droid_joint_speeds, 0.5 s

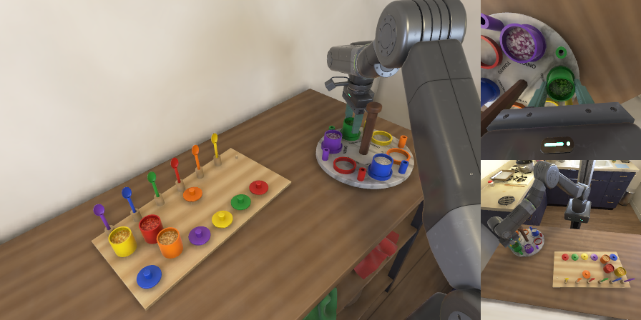R joints 29 66 43 0 71 87, 641 -394 62, 0 0 -100, 90 -44 0, 51. Torso joints 503. Base. Camera 99 313 631, 68 -36 -64, -52 -85 -7

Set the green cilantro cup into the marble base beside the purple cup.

[0.00, 0.01, 0.00, 0.00, 0.00, 0.00, 0.41, 0.000, 0.000, 0.000, 0.000]
